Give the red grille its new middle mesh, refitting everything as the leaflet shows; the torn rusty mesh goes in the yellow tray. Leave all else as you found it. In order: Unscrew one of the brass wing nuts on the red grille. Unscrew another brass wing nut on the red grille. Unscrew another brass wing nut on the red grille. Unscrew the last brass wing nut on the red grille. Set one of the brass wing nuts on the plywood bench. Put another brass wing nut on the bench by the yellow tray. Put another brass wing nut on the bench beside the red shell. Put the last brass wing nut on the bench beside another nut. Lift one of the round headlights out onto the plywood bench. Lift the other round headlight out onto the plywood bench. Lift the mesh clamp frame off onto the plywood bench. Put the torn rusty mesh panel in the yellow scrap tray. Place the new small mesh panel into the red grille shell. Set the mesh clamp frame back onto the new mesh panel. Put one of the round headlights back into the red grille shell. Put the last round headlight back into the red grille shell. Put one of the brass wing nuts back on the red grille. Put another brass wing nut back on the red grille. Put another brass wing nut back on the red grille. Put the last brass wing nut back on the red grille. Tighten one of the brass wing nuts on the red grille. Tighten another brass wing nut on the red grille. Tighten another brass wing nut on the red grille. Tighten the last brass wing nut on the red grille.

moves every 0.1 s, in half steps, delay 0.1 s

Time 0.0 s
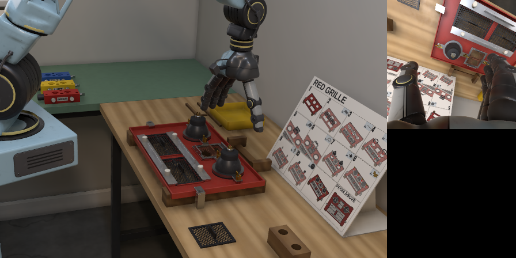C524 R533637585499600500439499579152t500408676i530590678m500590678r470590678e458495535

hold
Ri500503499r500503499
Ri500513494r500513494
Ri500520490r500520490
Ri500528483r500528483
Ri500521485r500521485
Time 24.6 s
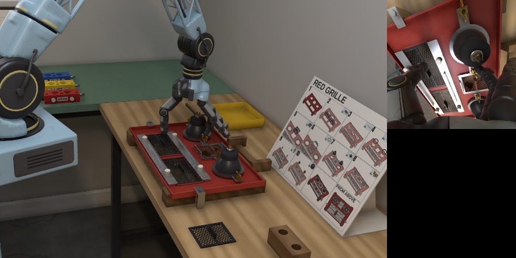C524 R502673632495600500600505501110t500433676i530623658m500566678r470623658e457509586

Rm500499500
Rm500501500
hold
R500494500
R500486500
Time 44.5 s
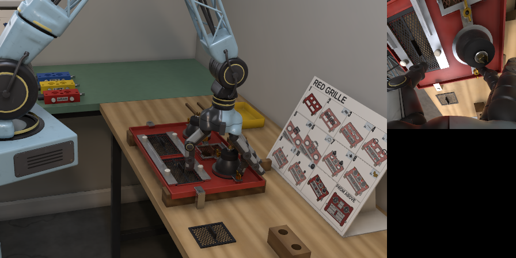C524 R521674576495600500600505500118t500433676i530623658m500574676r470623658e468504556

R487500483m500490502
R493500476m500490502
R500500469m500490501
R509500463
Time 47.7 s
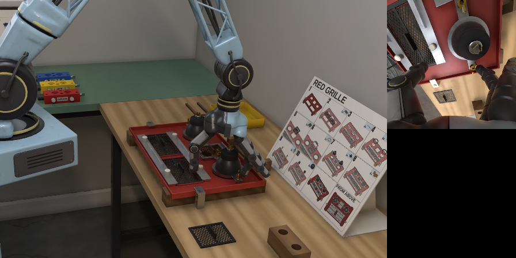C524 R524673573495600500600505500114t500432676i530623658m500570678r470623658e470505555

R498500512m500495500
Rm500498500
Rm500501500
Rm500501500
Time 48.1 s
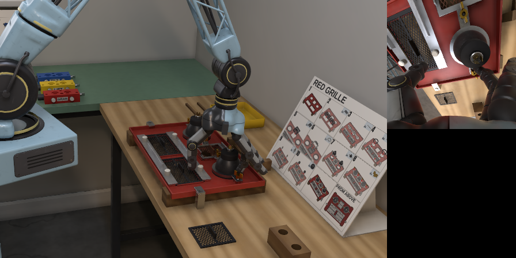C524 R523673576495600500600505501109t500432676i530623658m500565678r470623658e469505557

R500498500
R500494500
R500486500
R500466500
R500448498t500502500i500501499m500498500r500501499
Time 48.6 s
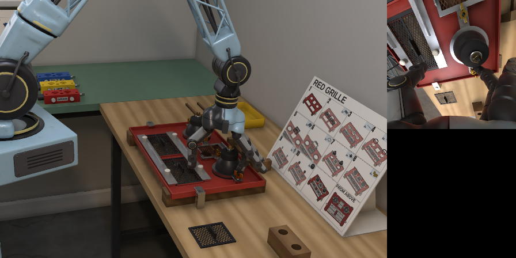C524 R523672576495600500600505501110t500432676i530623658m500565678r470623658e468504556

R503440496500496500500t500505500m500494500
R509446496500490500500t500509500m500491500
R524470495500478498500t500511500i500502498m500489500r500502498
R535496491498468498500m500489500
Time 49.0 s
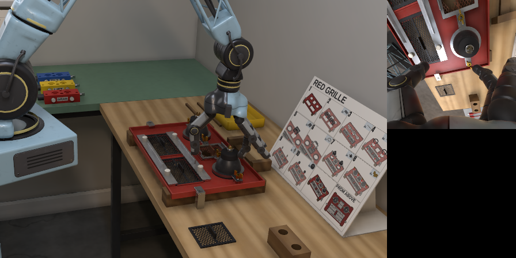C524 R524660575495600500600505504100t500436676i530623659m500560678r470623659e460499553

R537516489498466498500t500506500m500489499
R535526491501466496500t500505500m500489494
R535534489501464496500t500506500m500489489e541524478
R535534489501466496500t500508498m500489485e541526478
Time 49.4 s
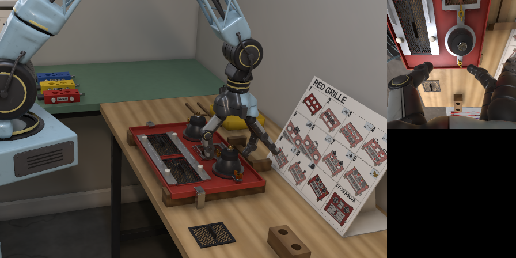C524 R532662573498600499596503529078t500445676i530622659m500546676r470622659e466501551

R528530491503472496500t500509493m500490488e534520484
R519520496503480496500t500511488m500490493e522514490
R511512496500490498500t500511485m500490498
Rt500511487m500494499
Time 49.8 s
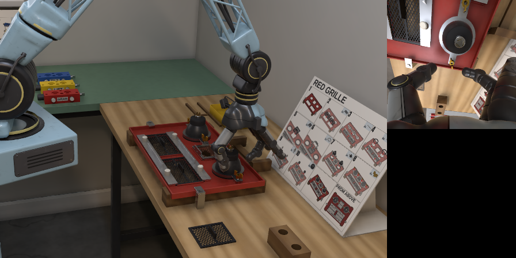C524 R538668572500600500587500549053t500455670i530622659m500532661r470622660e473506547

Rt500509493m500495500
Rt500506497m500495500
Rt500505500m500495500
Rt500505501
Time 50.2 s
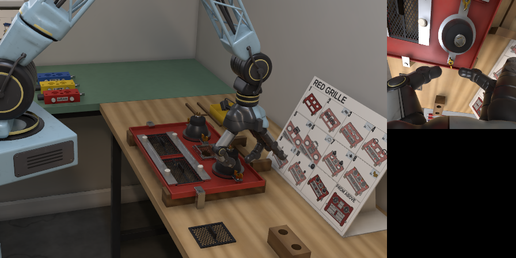C524 R539669572500600500586500550033t500468657i530622659m500524660r470622660e474506547

Rt500505501
Rt500506500
Rt500505500
Rt500500499m500499500
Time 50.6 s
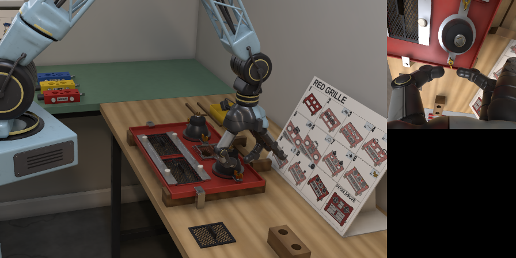C524 R539669572500600500586500550024t500473658i530622659m500521660r470622659e474506547

Rt500502498i500501499m500493497r500501499
Rt500501500i500503497m500499500r500503497
Rt500502500i500503498m500498499r500503497
Rt500502501i500504496m500503502r500505496
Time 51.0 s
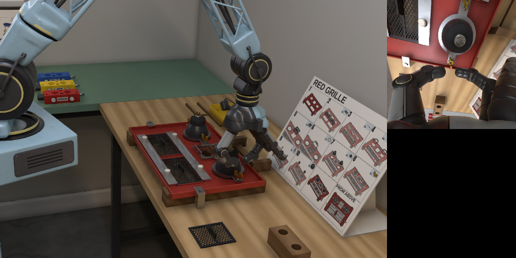C524 R539669572500600500586500550018t500476657i530621660m500517659r470621660e474506547

Ri500503497
Rr500503497
R500500500500498500500
R500502500500492500500m500501500
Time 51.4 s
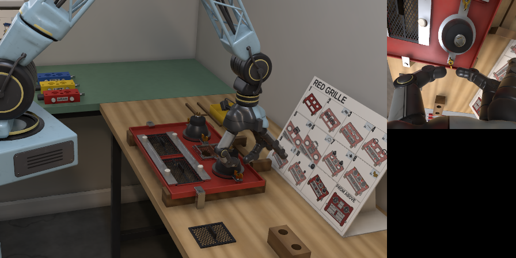C524 R539669572500600500586500550019t500477658i530625657m500520660r470625657e474506547

R500506500500488500500
R500510500500484500500
R500514500500484500500
R500524500500488500500
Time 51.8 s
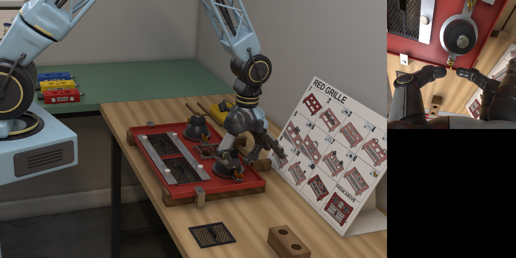C524 R539670572500600500582500558020t500478658i530625657m500520660r470625657e475507546

R500532500
R500532500
R500524500
R498512500
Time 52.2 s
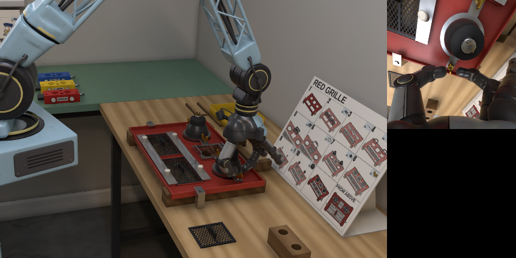C524 R539677572500600500579500562020t500478658i530625657m500521660r470625657e479511547

hold
R500500500
Rt500502500m500498500
Rt500505500m500495500
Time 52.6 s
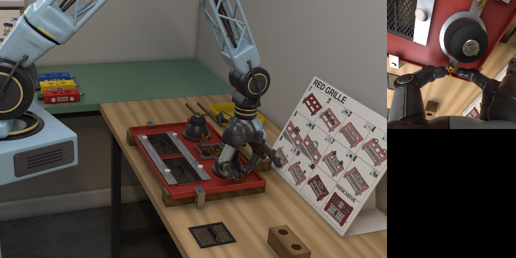C524 R539678572500600500579500562019t500478658i530625657m500521660r470625657e480511547

Rm500495500
Rt500504500m500495500
Rt500503500m500495500
Rt500503500m500495500
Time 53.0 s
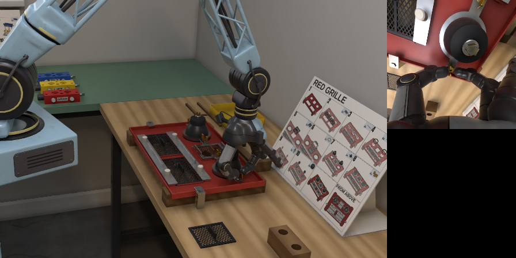C524 R539678572500600500579500562009t500482658i530625657m500515660r470625657e480511547

Rt500504500m500495500
Rt500500499i500499501m500498498r500499501
Rt500500498i500494505m500497497r500494505
Ri500493506r500493506
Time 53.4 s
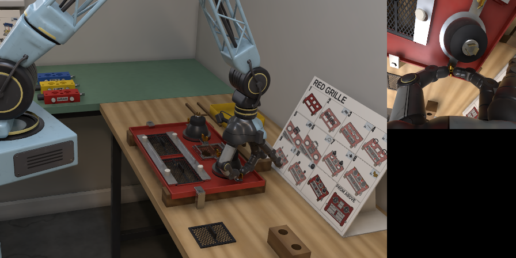C524 R539678572500600500579500562006t500483658i530624657m500513661r470625657e480511547

Rt500503499i500492506m500496499r500492506
Ri500492506r500492506
Ri500493505r500493505
hold
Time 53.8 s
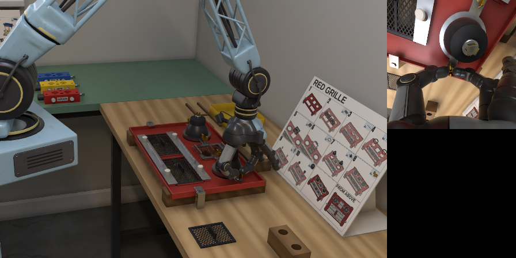C524 R539678572500600500579500562006t500483658i530615665m500512660r470615665e480511547

R500492500
R500480500
R504466493500502500500
R507460483500508500500
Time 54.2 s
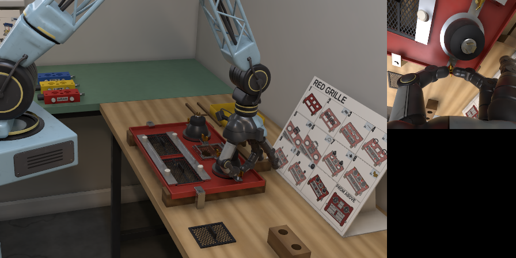C524 R539675572500600500579500562006t500483658i530612667m500513661r470612667e478510547

R518476463500520500500
R527502444500530500500
R533520437500536500500
R532532441500534500500
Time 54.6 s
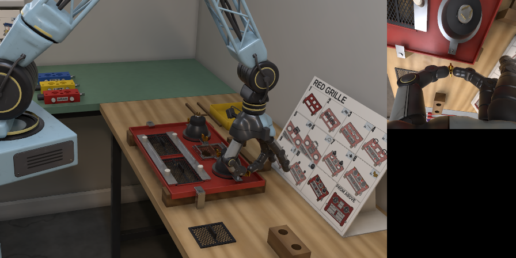C524 R543672563500600500588500547006t500483658i530612667m500513661r470612667e477508544

R520552461500520500500
R509566484500508500500
R503560496
R498542500
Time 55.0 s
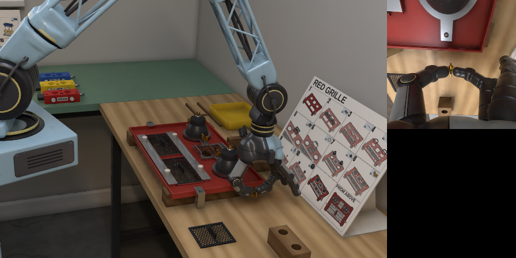C524 R548684556499600500594501535006t500483658i530612667m500513661r470612667e485516542

R498530502
R500522502
R500514500
hold
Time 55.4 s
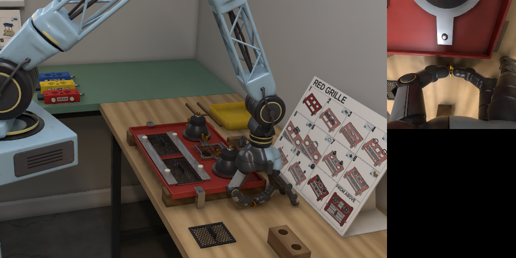C524 R547690556500600500594500535006t500483658i530612667m500513661r470612667e490520543

hold
hold
Rt500502499i500499501m500497499r500499501
Rt500501500i500499500m500499500r500499500
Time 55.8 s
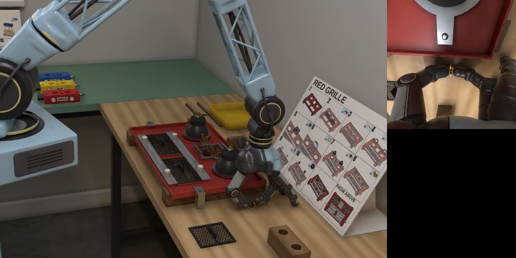C524 R547690556500600500594500535006t500483658i530612667m500512661r470612667e490521543

Rt500499500i500500499m500501500r500500499
Ri500501500r500501500
Rt500498500i500501500m500502500r500501500
Rm500502500
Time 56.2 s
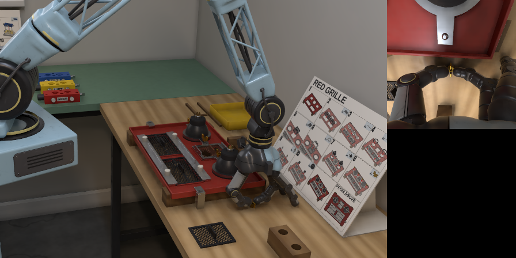C524 R547690556500600500594500535007t500482659i530613666m500513661r470613666e490521543

Rt500496500m500504500
Rt500494500i500503498m500507500r500504497
Rt500496499i500508494r500508494
Ri500510492r500510492
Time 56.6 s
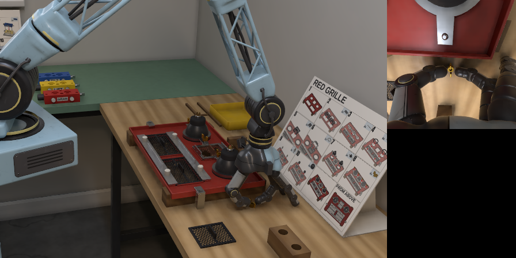C524 R547690556500600500594500535017t500478659i530614666m500518661r470614666e490521543

Ri500508493r500508494
Ri500505495m500500499r500505496
Ri500503497r500503498
hold
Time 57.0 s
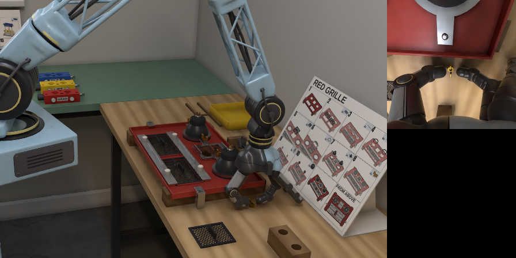C524 R547690556500600500594500535020t500477658i530623658m500521660r470624658e490521543

R500494502t500501500
R500476502r500501499
R497456504i500501500r500502498
R493440515500498500500
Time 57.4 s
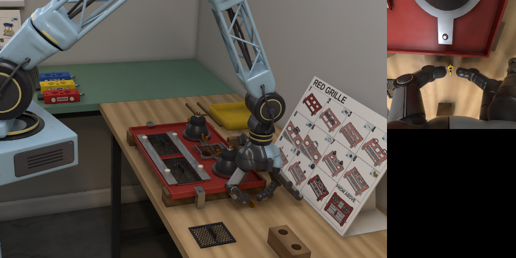C524 R547687556500600500594500535020t500477658i530624657m500520660r470623659e489519543

R488430528
R483428546500496500500r500503497
R476434558500494500500
R472442568500492502500
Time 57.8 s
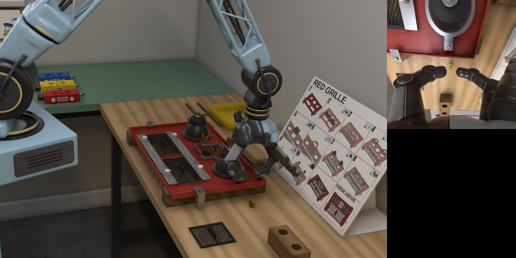C524 R544672563501600500593499537019t500478657i530625657m500520660r470622659e479510545

R471446572500492502500
R471450576500492502500
R470458580500492500500
R469478586500490500500
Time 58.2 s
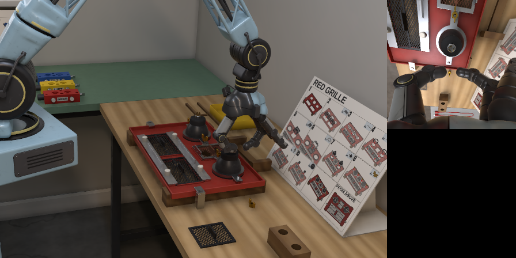C524 R537660579500600500590500543019t500478658i530625657m500520660r470622659e468503551

R467498585500490500500
R470526578500492502500
R474546568500494502500
R482550549502494500500
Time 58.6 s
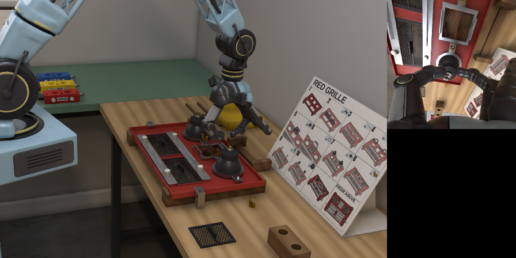C524 R530662597500600499587500549019t500478658i530625657m500520660r470622659e465503559

R487540532
R493520513
R497506504
hold
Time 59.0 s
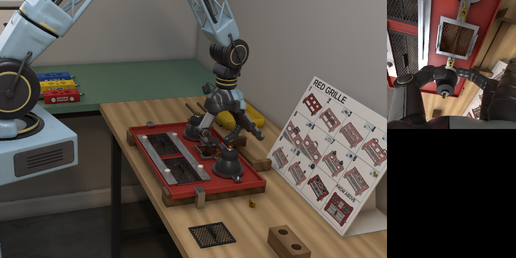C524 R527669603500600500586500551019t500478658i530625657m500520660r470622659e469507565

hold
R500508500500506500500
R500518500500512500500
R500528500500510500500
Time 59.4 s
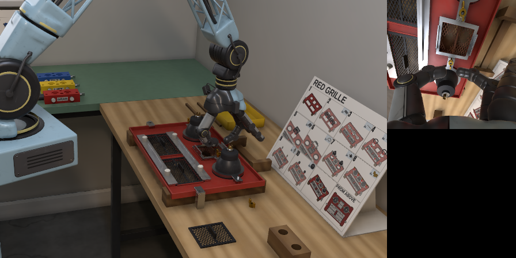C524 R527671602500600500588500548019t500478658i530625657m500520660r470622659e469507565

R500534500
R500532500
R502526500
R500512500
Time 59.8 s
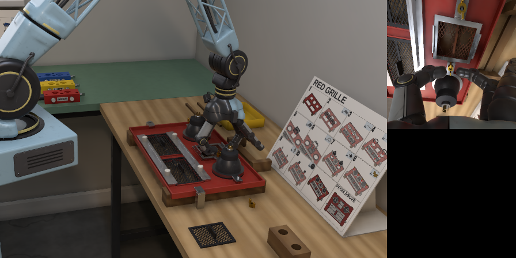C524 R527677603500600500589500545019t500478658i530625657m500520660r470622659e472511568

hold
hold
Rt500501500m500499500r500502498
Rt500505500m500495500
hold
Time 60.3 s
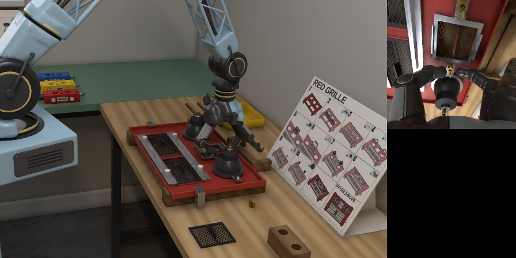C524 R527678603500600500589500545019t500478658i530625657m500520660r470622659e473512568

Rm500495500r500503497
Rt500503500m500495500
Rt500503500m500495500
Rt500503500m500495500
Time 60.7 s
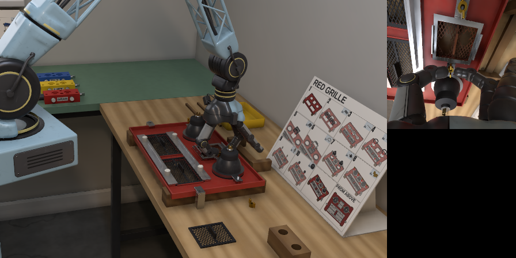C524 R527678603500600500589500545009t500482658i530625657m500514660r470621660e473512568

Rt500499500m500499500
R500502500t500501499i500497502m500497498r500501499
Ri500495504r500499501
Rt500503499i500494505m500496498r500498501
Rt500502499i500492506r500499501
Ri500492506r500499501
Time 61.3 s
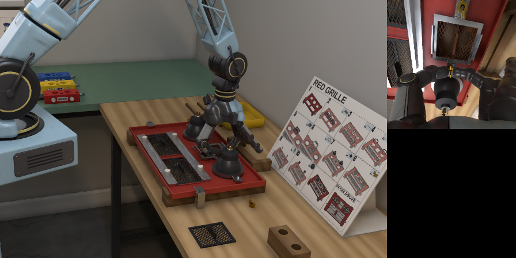C524 R527678603500600500589500545007t500483658i530620661m500513660r470619662e473512568

R500500500i500494505r500496503
R500492500i500496503r500498501
R500480500e492490488
R496464507i500500499m500497499r500498501e482482488
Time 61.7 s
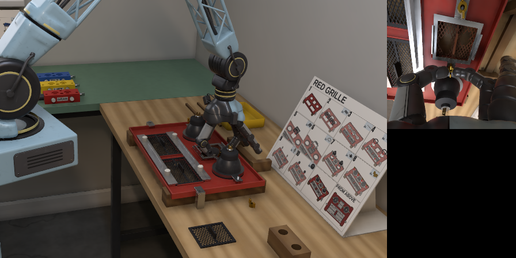C524 R527678603500600500589500545006t500483658i530613667m500512660r470615665e473511568

R492456521500502500500i500499500r500495503e472478496
R482468551500504500500
R478488579
R504498593500504500500
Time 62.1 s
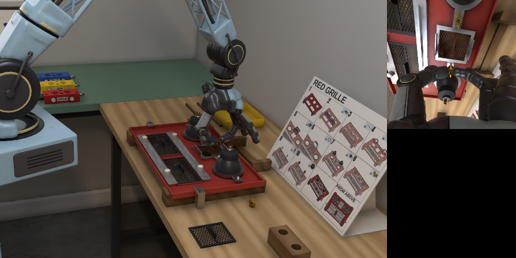C524 R525670608500600500590500544006t500483658i530611667m500512660r470612667e468508568

R533498588500504500500
R553502584500504500500
R559508581500504500500
R561510582500504500500
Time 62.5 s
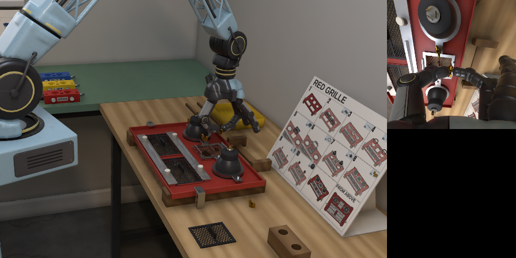C524 R530670627500600500591500541006t500483658i530610667m500512660r470611667e470514579

R562510580
R562510580502504498500
R562510580
R562514580500504498500
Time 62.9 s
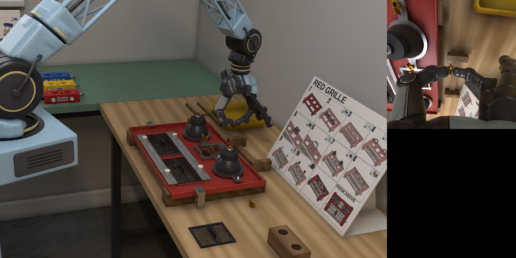C524 R542672646499600499592501538006t500483658i530610667m500512660r470611667e477526589

R558522577500506498500
R548544565
R537562548
R521562527
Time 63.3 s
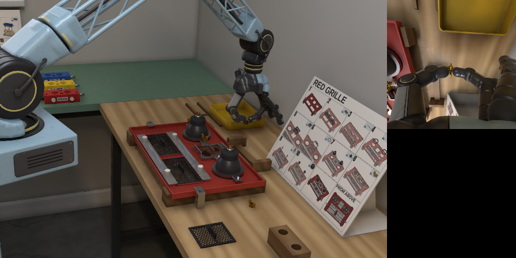C524 R554678662499600499594501535006t500483658i530610667m500512660r470611667e483543599

R506550509
R500532500
R500522498
R500514498
